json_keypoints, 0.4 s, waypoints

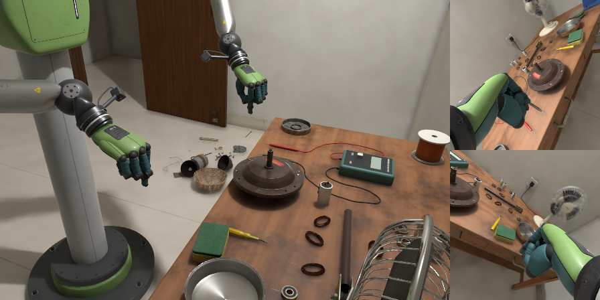R 620 -212 877, 23 1 -97, 97 8 23, 0, tips 21 44 81, 18 48 125, 6 44 74, -10 40 66, -22 38 60. L 621 251 876, 21 -9 -97, -88 41 -23, 0, tips 21 -44 80, 17 -48 125, 6 -44 75, -10 -40 66, -22 -38 60. Camera 1103 -649 1318, -47 73 -50, 84 54 1
{"right": {"points": [592.5, -213.7, 993.3, 610.5, -212.8, 874.2, 629.8, -211.1, 878.8], "thumb": [21.1, 44.3, 80.5], "index": [17.6, 47.8, 124.6], "middle": [5.9, 43.8, 74.3], "ring": [-10.0, 39.8, 66.2], "little": [-22.1, 38.3, 60.0]}, "left": {"points": [595.6, 262.3, 992.9, 611.8, 255.2, 873.8, 629.4, 246.9, 878.3], "thumb": [21.3, -44.0, 80.2], "index": [17.2, -47.8, 124.5], "middle": [6.2, -43.9, 74.8], "ring": [-10.2, -40.2, 66.0], "little": [-22.3, -38.5, 59.6]}}

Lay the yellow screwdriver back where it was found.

{"done": true}
